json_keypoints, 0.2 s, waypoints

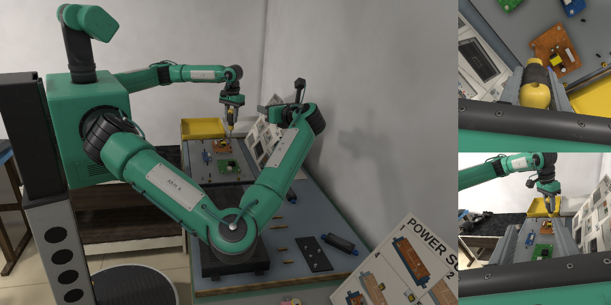R 562 -258 381, 8 99 -14, 100 -8 0, 49. L 647 123 201, 0 1 -100, -44 90 1, 33. Base. Camera -14 -1014 684, 45 78 -45, 87 -49 3
{"right": {"points": [552.3, -376.7, 397.5, 527.7, -255.4, 380.7, 596.9, -261.2, 380.7]}, "left": {"points": [646.5, 121.0, 321.2, 634.9, 146.2, 201.5, 658.1, 98.8, 201.0]}, "base": [0.0, 0.0, 0.000]}

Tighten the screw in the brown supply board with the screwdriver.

{"right": {"points": [551.7, -376.5, 399.0, 528.0, -255.2, 380.8, 597.2, -261.5, 381.1]}, "left": {"points": [649.1, 121.5, 323.2, 638.4, 122.8, 203.3, 658.2, 120.3, 203.2]}, "base": [0.3, 0.7, 0.000]}
